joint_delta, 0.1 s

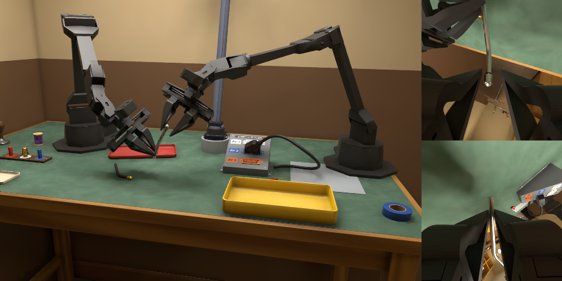R joints 39 7 129 81 38 -76, 295 -120 74, -1 77 -64, -76 41 50, 7. L joints 70 25 80 -38 39 90, 341 -62 154, 58 -44 -69, 18 89 -42, 28. Camera 1218 225 384, -94 -19 -27, -20 98 2

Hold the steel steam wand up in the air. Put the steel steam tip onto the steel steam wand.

R500500500500500500493 L495500500535501501500
